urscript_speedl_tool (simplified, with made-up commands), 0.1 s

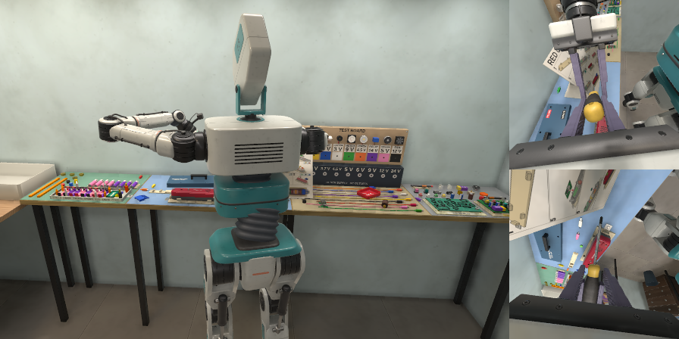R -139 509 1457, -63 76 -16, 24 0 -97, 44. L -171 489 1450, 65 74 16, 24 0 -97, 35. Base. Camera 712, 1 35 94, 100 -2 0

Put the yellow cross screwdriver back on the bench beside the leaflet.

right: speedl(in_tool([0.003, 0.004, 0.010, 0.00, 0.00, 0.00]), a=5)
right: rq_move(168)
left: speedl(in_tool([0.000, 0.000, 0.000, 0.00, 0.00, 0.00]), a=5)
left: rq_move(252)
set_base([0.000, 0.000, 0.00])
